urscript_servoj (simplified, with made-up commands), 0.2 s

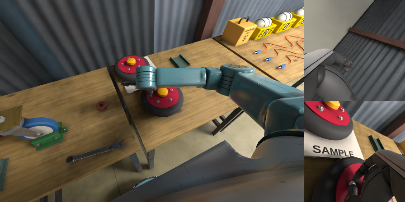R joints 64 35 -75 108 28 -106 108, 495 -202 55, -1 1 -100, 71 -70 -1, 0, tips 17 36 106, 18 59 108, 7 43 68. L joints 32 99 20 133 34 -80 145, 434 439 631, 100 -9 2, -8 -96 -26, 96, tips 15 12 123, 21 -106 124, 4 -106 125. Torso joints 309. Base. Head -25 54. Camera 134 -31 535, 53 -25 -81, -42 -91 0
right: servoj([1.1114, 0.6134, -1.3134, 1.8924, 0.4909, -1.8541, 1.8766])
right: rq_move(254)
right: set_thumb([0.017, 0.036, 0.106])
right: set_index([0.018, 0.059, 0.108])
right: set_middle([0.007, 0.043, 0.068])
left: servoj([0.5666, 1.7284, 0.3520, 2.3207, 0.5955, -1.3898, 2.5299])
left: rq_move(0)
left: set_thumb([0.015, 0.012, 0.123])
left: set_index([0.021, -0.106, 0.124])
left: set_middle([0.004, -0.106, 0.125])
set_torso([0.309])
set_base([0.000, 0.000, 0.0000])
set_head([-0.4384, 0.9407])

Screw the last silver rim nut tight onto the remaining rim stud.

right: servoj([1.0957, 0.5362, -1.2763, 1.8153, 0.4891, -1.9834, 2.0059])
right: rq_move(255)
right: set_thumb([0.018, 0.038, 0.105])
right: set_index([0.019, 0.057, 0.106])
right: set_middle([0.007, 0.043, 0.069])
set_base([0.000, 0.000, -0.0001])
